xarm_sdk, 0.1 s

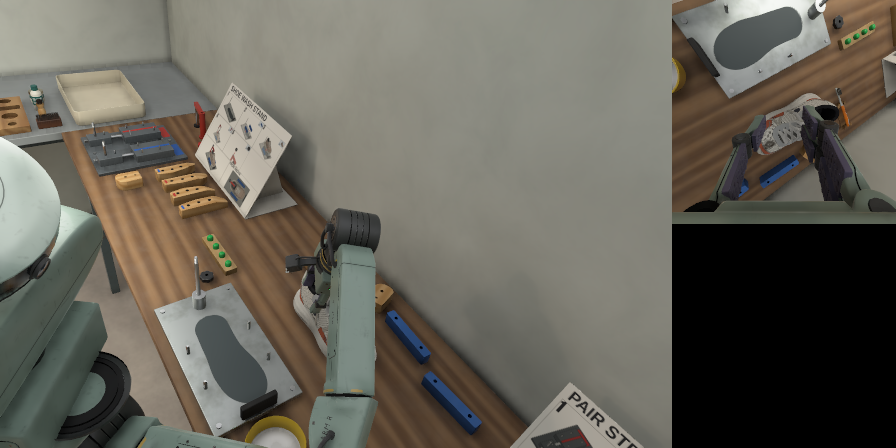R 543 292 236, -17 32 -93, -12 93 34, 46. Base. Camera 509 -353 916, 6 79 -61, 99 2 13
arm.set_servo_cartesian([543.4, 292.4, 235.9, 159.9, -6.9, -170.1])
arm.set_gripper_position(325)
base.move(0.0, 0.0, 0.0)

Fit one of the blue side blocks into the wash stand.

arm.set_servo_cartesian([542.5, 293.2, 236.1, 160.1, -6.8, -170.2])
base.move(34.3, -22.0, -1.1)
